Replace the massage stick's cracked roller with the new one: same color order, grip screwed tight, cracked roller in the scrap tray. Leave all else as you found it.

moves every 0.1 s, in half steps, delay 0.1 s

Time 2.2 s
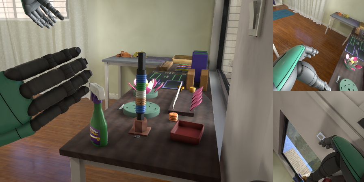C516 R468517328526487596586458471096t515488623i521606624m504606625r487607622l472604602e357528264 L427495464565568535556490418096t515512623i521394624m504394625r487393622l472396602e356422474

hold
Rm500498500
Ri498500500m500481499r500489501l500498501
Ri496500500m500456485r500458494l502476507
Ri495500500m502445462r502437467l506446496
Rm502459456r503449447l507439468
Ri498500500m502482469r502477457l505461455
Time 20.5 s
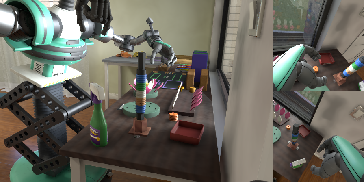C516 R470503408490597522599512491027t515518624i515576625m506544574r490540566l478539560e373486389 L527536489470560426408500538056t515488624i523418625m506418625r490460566l479461560e485526611

R490522522517478497500e513572483
R503518521514484497500e525560483
R516514521512492498500e535554485
R530514520511500498500e547548485
R542506522507504496500e550534487
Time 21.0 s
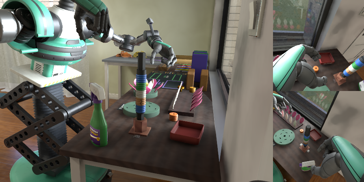C516 R472507414490594533599509504027t515518624i515576625m506544574r490540566l478539560e380502385 L527536489470560426407500538056t515488624i523418625m506418625r490460566l479461560e485526611

R549506525505506497500e556526489
R552500530e557514490
R550498536499504498500e558504492
R551496540495504499500e559494494
R549496541492504498500e558490497
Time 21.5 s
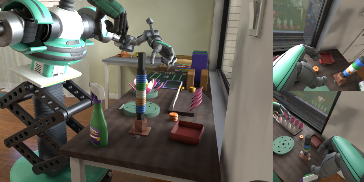C516 R485508422492594534600508500027t515518624i515576625m506544574r490540566l478539560e395505382 L527536489470560426407500538056t515488624i523418625m506418625r490460566l479461560e486527611

R546492540490504499500e557482499
R543492540487504498500e552470502
R541490539486504496500e546466504
R534490536485504497500e542464506
R531492530485506497500e539464508
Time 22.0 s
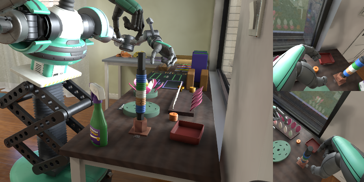C516 R496507431494597524600507496027t515518624i515576625m506544574r490540566l478539560e409498383 L527536489470560426407500538056t515488624i523418625m506418625r490460566l479461560e485527611

R529492527482506497500e533458509
R525492523482506497500e529458511
R523492519484506496500e525462511
R520490514485506495500e518462511
R515494510486504496500e515466510
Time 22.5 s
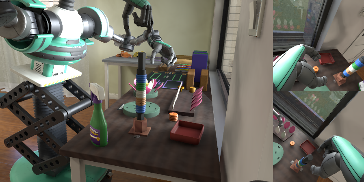C516 R502505436498600509599503490027t515518624i515576625m506544574r490540566l478539560e416488386 L527536489470560426408500538056t515488624i523418625m506418625r490460566l479461560e485526611

R513494506486504496500e510474510
R510492506489504497500e510474510
R507494505492504498500e509480508
R504494502495502499500e506486506
R503498501
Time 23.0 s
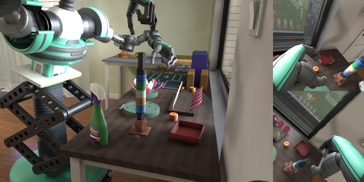C516 R505504437499600501599501486027t515518624i515576625m506544574r490540566l478539560e419482388 L527536489470560426407500538056t515488624i523418625m506418625r490460566l479461560e485527611

R500498500499500498500
R500500500
hold
hold
L495502491
L491508480
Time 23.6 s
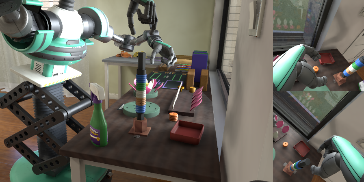C516 R505504437500600500599500486027t515518624i515576625m506544574r490540566l478539560e419482388 L527536489470560426407500538056t515488624i523418625m506418625r490460566l479461560e486527611

L482518460
L476524442
L468532424
L463536415
L465534419
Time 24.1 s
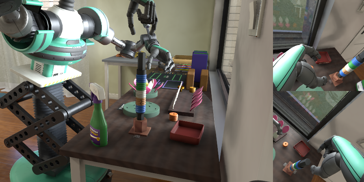C516 R505504437500600500599500486027t515518624i515576625m506544574r490540566l478539560e419482388 L521542475469560426408500538056t515488624i523418625m506418625r490460566l479461560e490541597

L469530430
L479522452
L486512471
L495504487
hold
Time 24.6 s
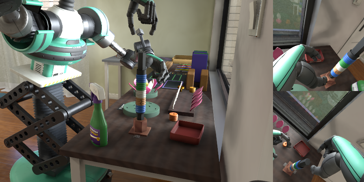C516 R505504437500600500599500486027t515518624i515576625m506544574r490540566l478539560e419482388 L515548462469560426408500538056t515488624i523418625m506418625r490460566l479461560e490549586

L500500500
hold
R500500500
R500502500 L500502500e500492504
Re496488500 Le496484505
Re492480502 Le489476504
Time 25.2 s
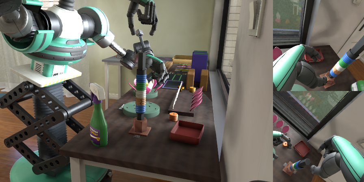C516 R505504437500600500599500486027t515518624i515576625m506544574r490540566l478539560e418481388 L516549461470560426408500538056t515488624i523418625m506418625r490460566l479461560e490548586

R498500501e488474502 Le482470505
Re488470502 L498502501e478464506
Re486466503 L498504501e475460505
Re486464503 Le477458504
Re487464505 L498502501e479458503
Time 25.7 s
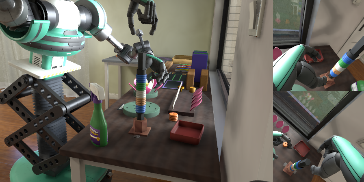C516 R505504437500600500599500486027t515518624i515576625m506544574r490540566l478539560e415473389 L515549461470560426408500538056t515488624i523418625m506418625r490460566l479461560e485538588

R498502501e489466504 Le480462502
R498498501e491470505 Le483466498
Re493476504 L500500500e486472499
R500498500 L500498500e490478499
L500498500e496488500
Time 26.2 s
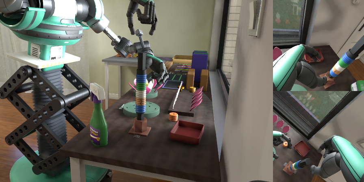C516 R505504437500600500599500486027t515518624i515576625m506544574r490540566l478539560e412466390 L515549461470560426408500538056t515488624i523418625m506418625r490460566l479461560e481530588

hold
hold
hold
hold
hold
R500498500500504500500t500499500
